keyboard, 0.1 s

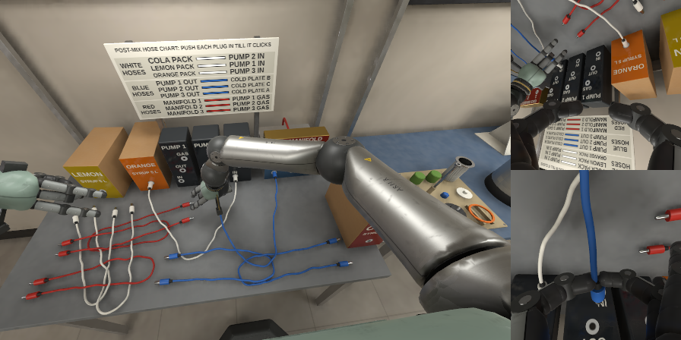R -151 651 451, -17 93 32, -94 -6 -34, 1, tips 0 -9 126, 23 86 142, 0 10 130, -23 76 146. L -435 406 307, 32 74 59, -88 0 47, 26, tips 0 23 129, 23 -103 129, 0 -21 130, -23 -103 129. Base. Camera 738, 0 74 67, 100 0 0

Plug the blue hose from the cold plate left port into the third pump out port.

R> d20 r4 w8 k1 e2 l1 x1 index 0 2 -1 L> x1
